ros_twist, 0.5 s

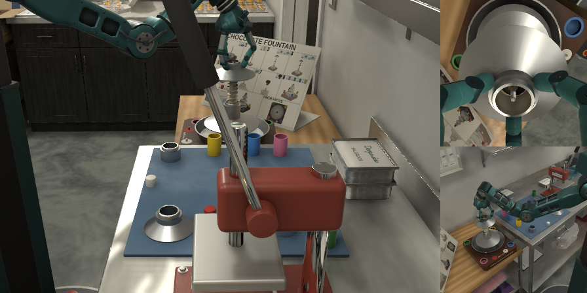R 403 478 1065, 1 0 -100, -94 -33 -1, 47, tips 0 -32 153, 27 16 153, -27 16 153. Base. Camera 916 -831 1458, -35 83 -43, 92 39 0

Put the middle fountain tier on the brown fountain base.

twist: {linear: {x: -0.001, y: -0.001, z: -0.073}, angular: {x: 0.00, y: 0.00, z: 0.00}}
gripper: {position: 0.032}
thumb: {thumb_x: 0.000, thumb_y: 0.000, thumb_z: 0.000}
index: {index_x: 0.000, index_y: 0.000, index_z: 0.000}
middle: {middle_x: 0.000, middle_y: 0.000, middle_z: 0.000}
cmd_vel: {linear: {x: 0.000, y: 0.000}, angular: {z: 0.000}}
